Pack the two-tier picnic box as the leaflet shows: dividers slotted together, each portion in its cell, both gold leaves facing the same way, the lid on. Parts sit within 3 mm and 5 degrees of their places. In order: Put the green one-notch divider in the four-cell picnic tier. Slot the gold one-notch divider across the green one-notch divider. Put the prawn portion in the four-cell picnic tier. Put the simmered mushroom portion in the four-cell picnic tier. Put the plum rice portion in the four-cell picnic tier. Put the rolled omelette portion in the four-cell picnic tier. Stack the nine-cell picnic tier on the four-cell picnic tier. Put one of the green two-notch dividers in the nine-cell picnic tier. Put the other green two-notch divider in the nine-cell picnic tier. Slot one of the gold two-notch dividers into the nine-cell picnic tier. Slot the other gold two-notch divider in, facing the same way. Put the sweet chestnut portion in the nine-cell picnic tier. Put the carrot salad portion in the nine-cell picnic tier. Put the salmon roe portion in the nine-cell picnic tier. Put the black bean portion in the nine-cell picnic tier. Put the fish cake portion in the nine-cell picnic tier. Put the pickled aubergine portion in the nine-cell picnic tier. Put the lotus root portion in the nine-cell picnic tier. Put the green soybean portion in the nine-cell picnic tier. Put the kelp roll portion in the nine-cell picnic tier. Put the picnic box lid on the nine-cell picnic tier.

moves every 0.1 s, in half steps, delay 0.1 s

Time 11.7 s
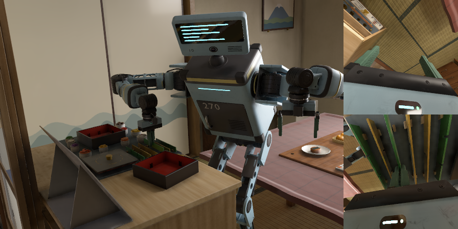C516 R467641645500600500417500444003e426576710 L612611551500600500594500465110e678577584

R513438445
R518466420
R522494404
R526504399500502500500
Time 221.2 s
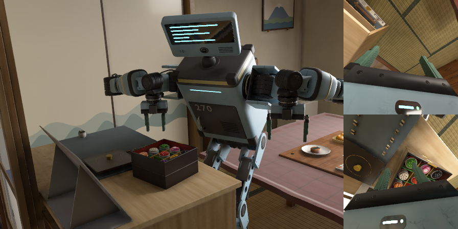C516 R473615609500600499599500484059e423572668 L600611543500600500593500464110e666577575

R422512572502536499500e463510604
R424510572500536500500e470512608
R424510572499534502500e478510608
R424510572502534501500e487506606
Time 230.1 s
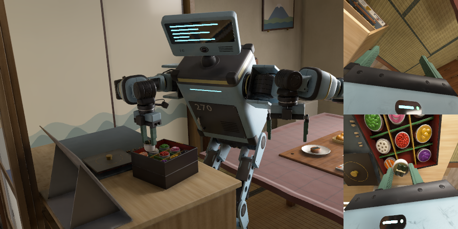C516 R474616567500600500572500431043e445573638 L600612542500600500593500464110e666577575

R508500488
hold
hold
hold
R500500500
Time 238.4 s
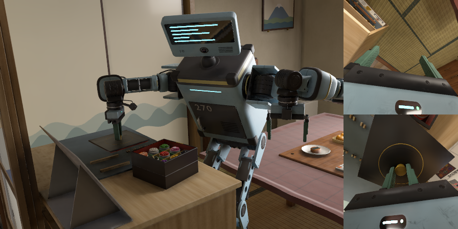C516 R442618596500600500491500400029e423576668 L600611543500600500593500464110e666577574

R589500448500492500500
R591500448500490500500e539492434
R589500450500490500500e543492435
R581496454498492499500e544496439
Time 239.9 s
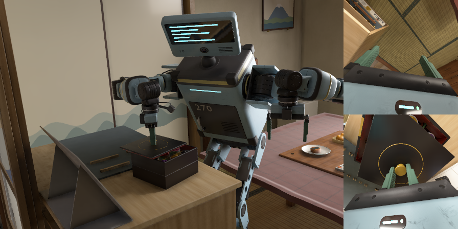C516 R476618576500600500503500400029e439574644 L600611543500600500593500464110e666577575

R520498501496500499500
R535498501494500500500
R545498502492500500500
R541498501
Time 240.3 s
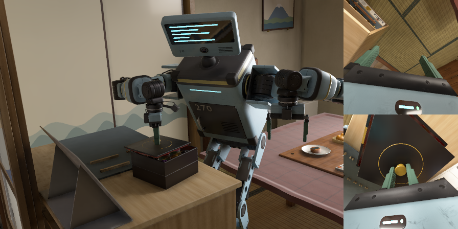C516 R483618577500600496503496400029e440574643 L600611543500600500593500464110e666577575

R527498499496500499500
R513502499
R504508501
R500512500
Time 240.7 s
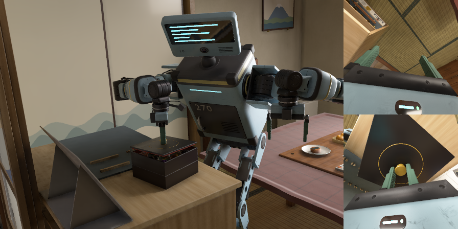C516 R486619576501600494503494400029e441575642 L600611543500600500593500464110e666577575

R500510500
R499506502
R498502506
R500500506
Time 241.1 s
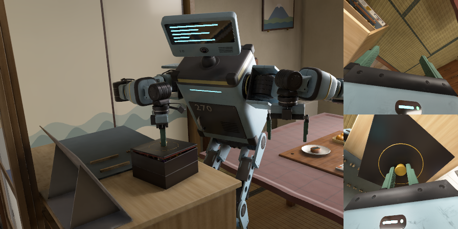C516 R486621577501600494503494400029e440576642 L600611543500600500593500464110e666577575

R500500506
R501502504504500501500
R499506502506500502500
R500508500506500500500
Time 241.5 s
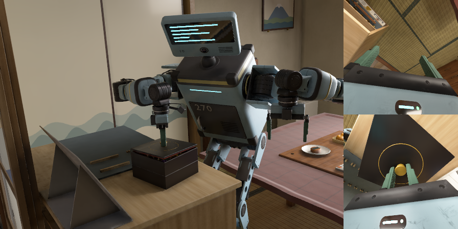C516 R486621578500600496503496400029e441576642 L600611542500600500593500464110e666577575

R500508500506500500500
R500508500
R500506500502500501500
R500504500
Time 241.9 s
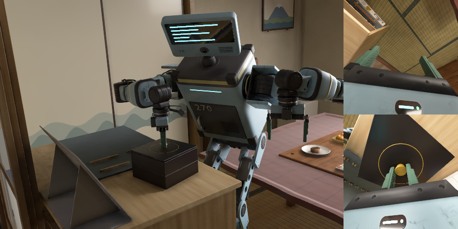C516 R486623577500600499503499400029e442576641 L600611543500600500593500464110e666577575

R500502500500500500500
hold
hold
R500498500
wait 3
R500500500500500500515
R500500500500500500513
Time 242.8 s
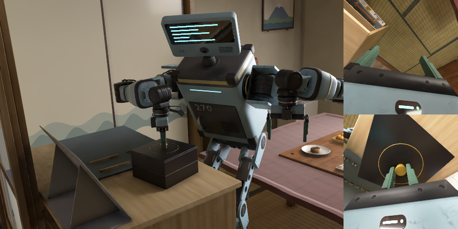C516 R486623577500600500503500400032e442577641 L600611543500600500593500464110e666577575

hold
hold
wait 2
R500490500
R500478500
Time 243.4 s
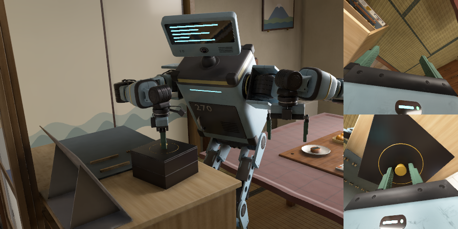C516 R486622577500600500503500400042e442576641 L600611543500600500593500464110e666577575

R499454504
R496436513
R487436540
R478448564e460462547
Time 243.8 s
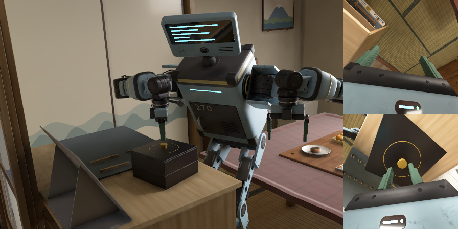C516 R485611581500600499503499400042e440570643 L600611542500600500593500464110e666577575

R473464584e449460565
R472478594e449476571
R471486596e450490575
R470488593e457496573
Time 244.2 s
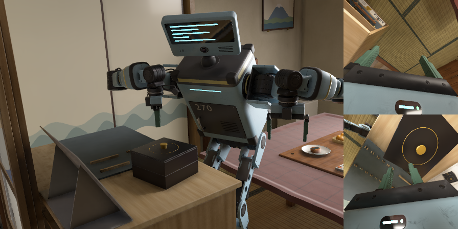C516 R479605600500600499503499400042e429565658 L600611543500600500593500463110e666577575

R474486586e461496572
R477488575502500501500
R483494553
R490498535
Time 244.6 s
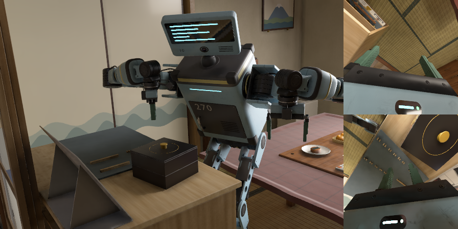C516 R474603616500600499503499400042e422564672 L600611543500600500593500464110e666577575

R496498515
hold
hold
hold
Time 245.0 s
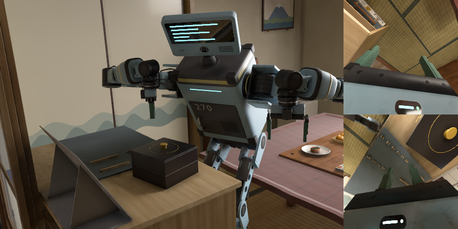C516 R474602618500600500503500400042e422564673 L600611543500600500593500464110e666577575

hold
hold
hold
hold
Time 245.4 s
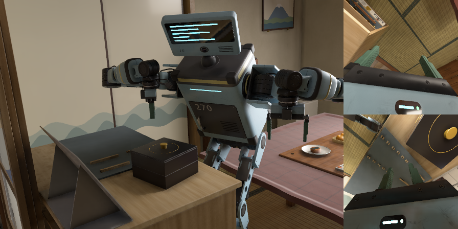C516 R474602618500600500503500400042e422564673 L600611543500600500593500464110e666577575

hold
hold
hold
hold
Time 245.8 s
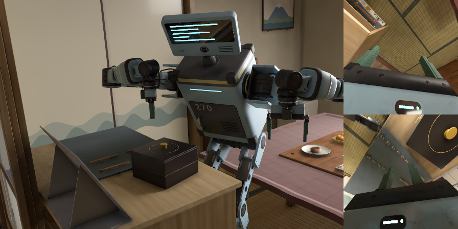C516 R474602618500600500503500400042e422564673 L600611543500600500593500464110e666577575

done
